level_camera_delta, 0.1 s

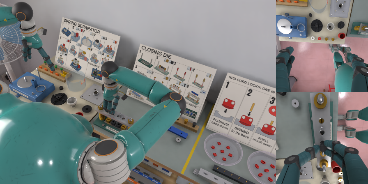R -97 864 764, 0 100 -1, -50 -1 -87, 8, tips 0 -13 145, 12 13 146, -12 11 147. L -416 666 852, 0 100 0, 87 0 -49, 126, tips 0 75 145, 12 -74 147, -12 -74 147. Base. Camera 1794, 2 70 71, 100 -3 0

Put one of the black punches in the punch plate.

R500508500500500500492t500507497i500495498m500494498 L500500500 B500500500
